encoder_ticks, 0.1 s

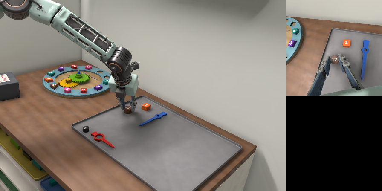R joints 20 67 -31 64 70 56 -97, 670 -322 40, 46 19 -87, 39 -92 0, 31. Torso joints 320. Base. Camera -152 -973 639, 72 51 -46, 61 -79 8
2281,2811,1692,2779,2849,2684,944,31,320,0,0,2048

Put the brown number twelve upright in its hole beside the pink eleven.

2256,2783,1687,2798,2839,2680,973,0,320,0,0,2048
